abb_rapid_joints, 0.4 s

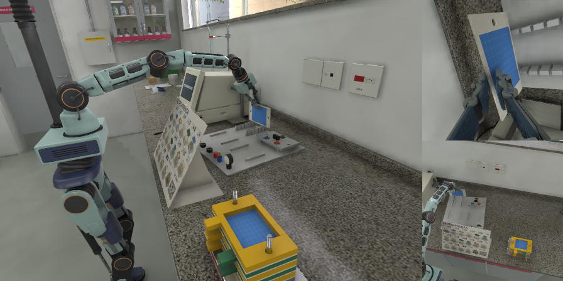R joints -11 72 -32 31 41 50 72, 878 68 147, 53 10 -84, -83 -13 -54, 12. Torso joints 450. Base. Camera 268 -1025 498, 27 87 -41, 95 -32 -7
MoveAbsJ [-11.4,72.4,-32.3,30.6,41.4,50.0,72.0], vmax, fine, tool0;
g_MoveTo 11.9;
Set_torso [449.9];
Set_base [0.0,0.0,0.0];

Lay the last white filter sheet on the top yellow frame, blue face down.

MoveAbsJ [-11.4,72.4,-32.2,30.6,41.5,49.4,71.9], vmax, fine, tool0;
g_MoveTo 6.1;
Set_base [0.1,0.0,0.0];
